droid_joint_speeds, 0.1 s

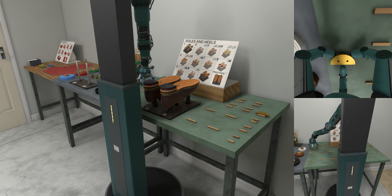R joints -47 33 35 16 -30 156, 422 384 6, 0 0 -100, -51 -86 0, 48, tips 0 -33 136, 28 16 136, -28 16 137. Torso joints 820. Base. Camera -767 -931 553, 63 69 -35, 72 -69 -6

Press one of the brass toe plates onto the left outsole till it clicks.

[0.00, 0.02, -0.03, 0.02, 0.01, -0.02, 0.68, 0.000, 0.000, 0.000, 0.000, 0.000, 0.000, 0.000, 0.000, 0.000, 0.000, 0.000, 0.000, 0.00]
